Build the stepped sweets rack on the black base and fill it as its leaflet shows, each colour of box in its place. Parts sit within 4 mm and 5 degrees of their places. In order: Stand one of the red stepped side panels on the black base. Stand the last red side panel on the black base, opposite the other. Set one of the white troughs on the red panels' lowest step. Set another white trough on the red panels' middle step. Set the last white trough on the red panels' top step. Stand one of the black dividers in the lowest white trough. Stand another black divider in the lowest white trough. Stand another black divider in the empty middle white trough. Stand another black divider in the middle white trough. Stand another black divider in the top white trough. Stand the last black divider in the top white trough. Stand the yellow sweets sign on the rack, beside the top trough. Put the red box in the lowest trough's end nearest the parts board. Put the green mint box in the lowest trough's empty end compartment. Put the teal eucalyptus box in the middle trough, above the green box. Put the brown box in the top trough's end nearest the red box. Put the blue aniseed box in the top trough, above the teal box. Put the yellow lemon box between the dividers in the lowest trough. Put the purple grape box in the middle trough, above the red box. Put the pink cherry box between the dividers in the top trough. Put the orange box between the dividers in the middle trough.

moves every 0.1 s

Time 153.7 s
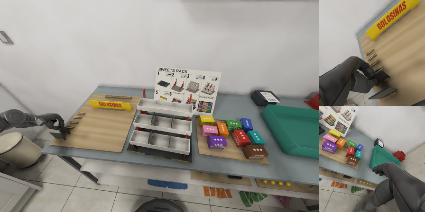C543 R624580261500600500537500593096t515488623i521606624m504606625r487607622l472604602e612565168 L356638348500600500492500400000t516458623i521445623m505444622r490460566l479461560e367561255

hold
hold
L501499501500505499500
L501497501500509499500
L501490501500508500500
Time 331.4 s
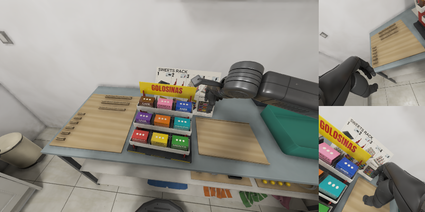C543 R553583340500600507516493599035t515512624i515581625m507544574r490540566l479539560e621548280 L386581279500600500522500402018t513471624i521438625m504438625r490460566l478461560e383570187

R539487470495498500500
R537489472495498500500
R529496478496498501500
R519504487
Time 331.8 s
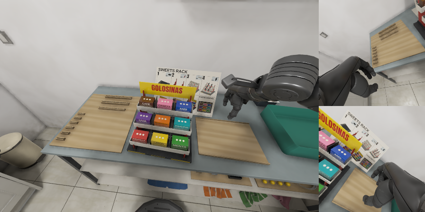C543 R567579329500600501513499599035t515512624i515581625m507544574r490540566l479539560e631548265 L386581279500600500522500402018t513471624i521438625m504438625r490460566l478461560e383570187

R509506495498499500500
hold
hold
hold
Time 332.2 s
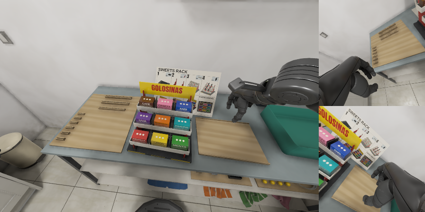C543 R569581327500600500512500599035t515512624i515581625m507544574r490540566l479539560e633549262 L386581279500600500522500402018t513471624i521438625m504438625r490460566l478461560e383569187

hold
hold
hold
R500500502
hold
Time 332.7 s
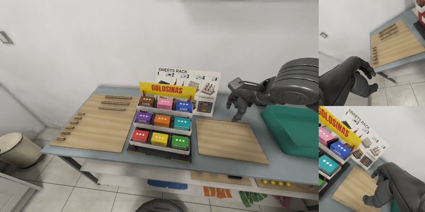C543 R569581327500600500512500599035t515512624i515581625m507544574r490540566l479539560e633549262 L386581279500600500522500402018t513471624i521438625m504438625r490460566l478461560e383569187

hold
hold
Rt500497500i500503500 Lt502502500i502496500m502496500
Rt500491500i500508500 Lt502507500i502490500m502490500
Rt500486500i500513500 Lt501513500i502486500m501485500
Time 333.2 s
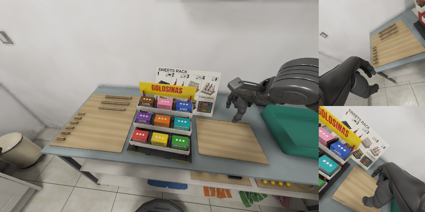C543 R569581327500600500512500599043t515507625i515587626m507544574r490540566l479539560e632549262 L386581279500600500522500402029t515475624i523431625m506431625r490460566l478461560e383569187

Rt500483500i500516500 Lt500516500i501483500m500483500
Rt500483498i500516498 Lt500518500i500483500m500483500
Lt500518500i500483500m500483500
hold
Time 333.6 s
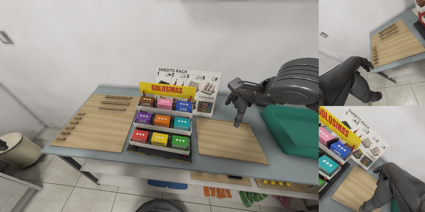C543 R569581327500600500512500599070t515489623i515603625m507544574r490540566l479539560e633549262 L386581279500600500522500402073t515497625i524409626m506409625r490460566l478461560e383569187

Li500494500
hold
hold
hold
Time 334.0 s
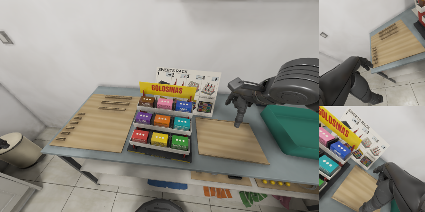C543 R569581327500600500512500599071t515487623i515603625m507544574r490540566l479539560e633549262 L386581279500600500522500402080t515501625i524406625m506406625r490460566l478461560e383569187

hold
hold
hold
hold
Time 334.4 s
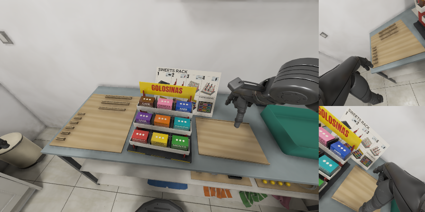C543 R569581327500600500512500599071t515487623i515603625m507544574r490540566l479539560e633549262 L386581279500600500522500402080t515501625i524406625m506406625r490460566l478461560e383569187

hold
hold
hold
hold
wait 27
done
